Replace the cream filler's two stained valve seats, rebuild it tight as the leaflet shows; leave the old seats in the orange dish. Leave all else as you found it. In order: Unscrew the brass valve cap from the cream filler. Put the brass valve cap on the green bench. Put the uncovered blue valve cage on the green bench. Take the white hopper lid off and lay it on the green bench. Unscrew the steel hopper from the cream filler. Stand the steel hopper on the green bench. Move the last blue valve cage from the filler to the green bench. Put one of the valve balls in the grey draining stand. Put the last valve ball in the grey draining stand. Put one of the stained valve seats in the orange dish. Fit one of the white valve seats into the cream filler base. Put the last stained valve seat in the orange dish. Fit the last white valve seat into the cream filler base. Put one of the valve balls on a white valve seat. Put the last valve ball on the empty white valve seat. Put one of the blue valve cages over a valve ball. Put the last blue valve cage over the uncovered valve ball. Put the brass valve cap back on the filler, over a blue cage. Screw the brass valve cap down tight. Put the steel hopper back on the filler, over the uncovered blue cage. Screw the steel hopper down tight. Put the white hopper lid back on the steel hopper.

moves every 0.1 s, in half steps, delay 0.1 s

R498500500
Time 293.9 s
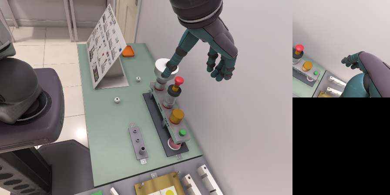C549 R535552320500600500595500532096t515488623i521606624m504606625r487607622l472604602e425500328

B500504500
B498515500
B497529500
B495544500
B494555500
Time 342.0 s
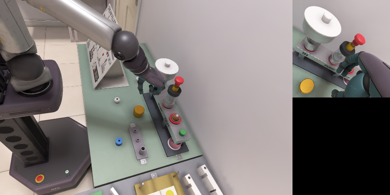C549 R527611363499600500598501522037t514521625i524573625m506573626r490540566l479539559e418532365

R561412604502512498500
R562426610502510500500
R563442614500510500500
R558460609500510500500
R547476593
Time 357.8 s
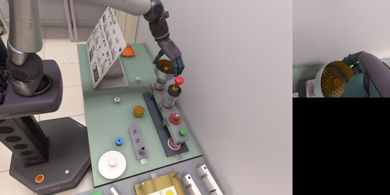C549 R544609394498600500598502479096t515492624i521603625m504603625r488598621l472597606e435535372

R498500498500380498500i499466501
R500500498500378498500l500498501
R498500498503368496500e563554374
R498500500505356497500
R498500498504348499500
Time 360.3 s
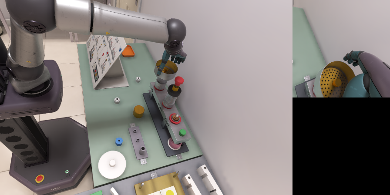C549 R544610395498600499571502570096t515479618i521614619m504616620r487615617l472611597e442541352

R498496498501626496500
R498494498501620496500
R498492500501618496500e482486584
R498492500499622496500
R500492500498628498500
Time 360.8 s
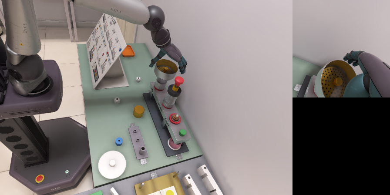C549 R544610394498600501600502495096t515479618i521614619m504616620r487615617l472611597e435535371

R500492498496628497500
R502494498496618497500
R500496498496596497500t500508504i500491505m500489505r500489505l500486509
R498496500496566499500t500511506i500490506m500488505r500488505
R498496500496526499500t500511505i500490505m500488504r500488504
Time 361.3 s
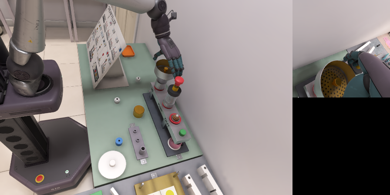C549 R545610394500600501569501428096t515482620i521611621m504611623r487610619l472605602e443539382

R498498500498480500500t500510503i500489503m500490501r500492501
R498498498500436500500t500507501i500499500r500495500
R496498499500400500500t499505501m500498500r500498500l500503499
R496498499500378500500t499524504i500491503m501493501
R496498499500374498500t500543502i500478504m501488501
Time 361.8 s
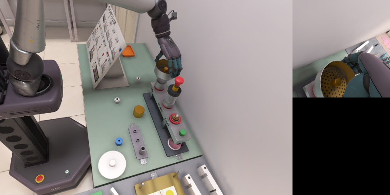C549 R545610394499600500584501446096t516490623i521606624m503603625r487600621l473598606e437536377

R498498498500376498500t501550500i499473504m501483501e478494426
R501500496500380498500t502550499i499471504m501479500r500499500l500499500
R501500496500382498500t502551499i499470505r500496500l500497501
R503500496500382498500
R502500498503372496500t503552499
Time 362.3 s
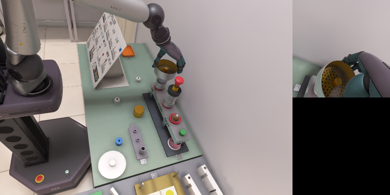C549 R544609394498600499597502524096t515492624i522604625m504603625r487599621l473597605e436537363

R502502498502360498500i498470504r501493501
R500502498504350499500e610594375
R500500498504346499500t502546501i498476504m500484500r500495501l500498501
R500500498504358501500t500519503i500491502m500494500r500499500l500500501
R500502498504378501500t499500500i500502499m500502500r500502500l500501500
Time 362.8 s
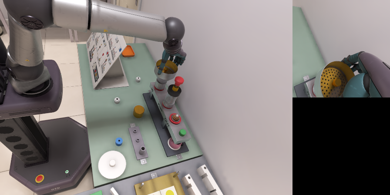C549 R544609394500600499540501592096t517490624i521603625m503601625r487596622l472596606e455552342

R500502500502412500500t498498499i501504499m500504500r500505499l500504499
R498500500502446500500t498497499i500505498m500506500r500507500l500505498
R498500500500492500500t498490494i500513493m500513495r500518495l500512493
R496498499500534500500t498488493i499510494l501513491
R496498499500580500500t499491494i499506496l500510493
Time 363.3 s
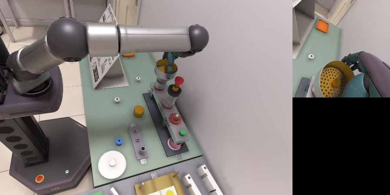C549 R545609394500600500497500600096t516482621i522612621m504611623r487609620l472605602e464560342

R496496499500616500500t502498498
R496498499500640500500t502502501i500499501l499504497
R498500500500652500500t499503502
R498500500500648498500t500501501
R498500498501638496500t501500500
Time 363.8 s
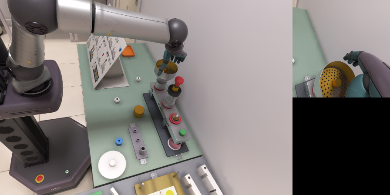C549 R545610395498600499568502573096t516479618i521615619m504616620r487615617l472612597e443542352

R498496498501628496500t500500499
R498494498501622496500t499500500
R498492500501620496500
R498492500499622496500e498494575
R500494500499626496500
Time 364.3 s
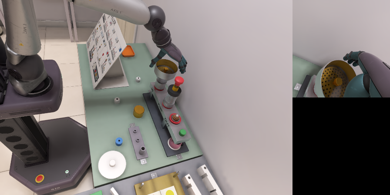C549 R544610394498600501600502498096t515479618i521615619m504616620r487615617l472612597e435535372

R500494498497628495500
R502494498496620497500
R500494498496602497500t500506504i500490506m500491505r500491505l500487508
R500494498496572499500t500512506i500486506m500487505r500488505l500485509
R498496500498544500500t500513505i500487505m500487504r500487504
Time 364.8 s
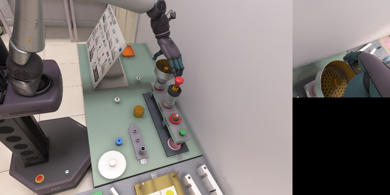C549 R545609394500600501571501429096t515481620i521610622m504612623r487611619l473605602e443538382

Rt500514503i500490502m500488501r500489501
Rt500506502i499500500m500502500r500499500l499507497
Rt500524504i499490503m500498501
Rt501543502i499480504m501492501
Rt502549500i499474504m501487501
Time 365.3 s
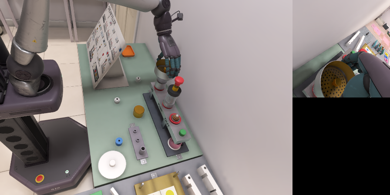C549 R545609395500600500560500420096t515492624i522606624m504604625r487603622l472600605e444539383

Rt502549499i498471504m501482501r500499500l500501500
R499500494500492500500t502549499i498468505r500496500l500498501
R499502494498468500500
R499502496498438498500
R499502496500404500500
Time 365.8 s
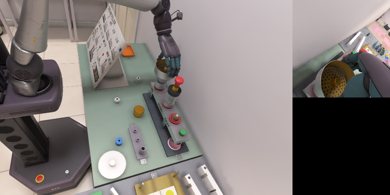C549 R544609395500600500566501425096t515493625i522605624m504603626r487600622l472600605e442538382

R499502496500382500500
R499504496500372500500
R499504496500374498500
R501504496500378498500e493502423
R501504496500382498500
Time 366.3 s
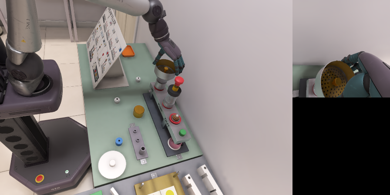C549 R544609395499600500599501490096t515493625i522605624m503603626r487599622l472599605e434535371

R502504498500382498500
R502504498502374498500
R502504498502362498500e582564373
R502502498502352500500
R502502500502344500500t501548499i498471504m501485500
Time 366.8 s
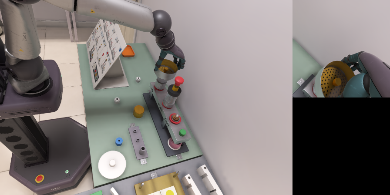C549 R544609394500600499576501566096t515492624i522605625m503603626r487599622l472599605e444542350

R502502500504354501500t500523503i499486503m501493500
R502504500504372501500t499500500i500501500m500501500
R500504500502404500500t499498499i500503498m500503500r500503500l500502499
R500502500500438500500t499497499i500505497m500505499r500505500l500504498
R498500500500482500500t498491495i499512492m500511495r500516495l500509494
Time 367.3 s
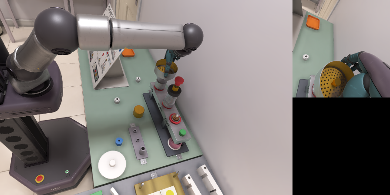C549 R545609394500600500501500600096t517489623i522606624m504604626r487601622l472600605e464560343

R498498502500526500500t498487493i499511494
R496498501500572500500t499490493i499505497l500506496
R496498501500612500500t501496498i500499501l500505496
R496498499500638500500t501501500m500501499
R496500499500650500500t500502501i500499501l500504497
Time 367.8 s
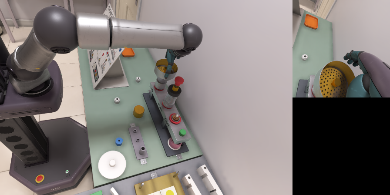C549 R545609395499600499531501595096t515477617i521615619m504614621r487615617l473607600e453550344

R498500498500650498500l499506496
R498498500501640496500l499504497
R498496498501630496500l499503497
R498494498501624496500
R498494500501620496500
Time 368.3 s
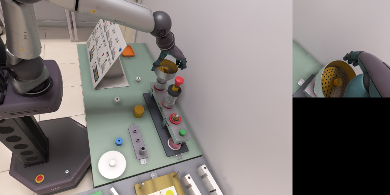C549 R544610394498600500595502532096t515479618i521614619m504615620r487616617l472612597e436536365

R500492500499620496500l500501500e494494574
R500492500499624496500l500500501
R500492498496628497500
R500494498496622497500
R500496498496608497500t500505503i500494503m500495503r500494504l500495504
